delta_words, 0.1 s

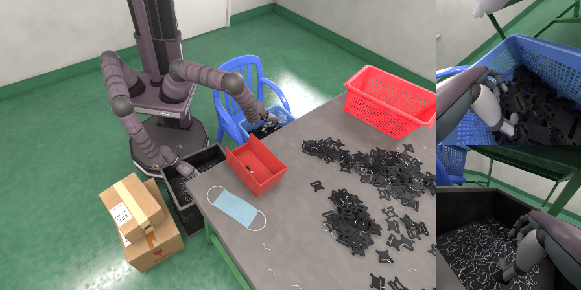R -130 1249 744, 37 92 13, 74 -21 -64, 33, tips 15 7 126, 15 76 127, 7 35 80, -9 32 70, -22 32 63. L 343 1139 998, 6 99 -8, -91 3 -41, 33, tips 15 -8 126, 15 -76 127, 7 -35 79, -9 -32 70, -23 -32 62. Camera 1649, 0 79 61, 100 0 0

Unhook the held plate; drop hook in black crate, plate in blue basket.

R left 6 up 65 away 4 close 1t500500500i499500500m500500500r500500500l500500499 L left 8 up 65 tipaway 0 close 1t500500500i500500500m500500500r500500500l500500500
